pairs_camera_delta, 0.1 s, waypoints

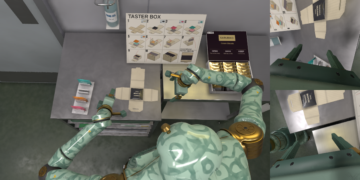R 197 -2 1042, -26 33 91, 6 -93 35, 110. L -128 43 1027, 6 -42 91, -33 85 41, 85. Base. Camera 1934, 0 -36 -93

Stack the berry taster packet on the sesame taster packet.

R: position x=+0 y=+0 z=-1 rotation rx=+0.0 ry=+0.6 rz=+0.3 | L: position x=-70 y=+15 z=-16 rotation rx=-5.1 ry=+20.2 rz=-44.5 | base forward=+0 left=+0 turn_left=+0.1
